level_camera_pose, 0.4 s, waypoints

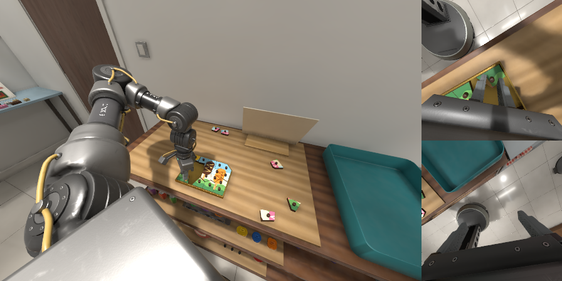R 565 246 -82, 0 100 0, 76 0 -65, 110. L -119 515 387, -10 99 -5, -43 0 90, 24. Base. Head 41 39. Camera 567, 0 64 77, 100 0 0
R641562230500600500576500435110 L470629347490599495457500590024 B500500500 E500500

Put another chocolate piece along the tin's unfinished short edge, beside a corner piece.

R641562229 L509623354498600499480500598024
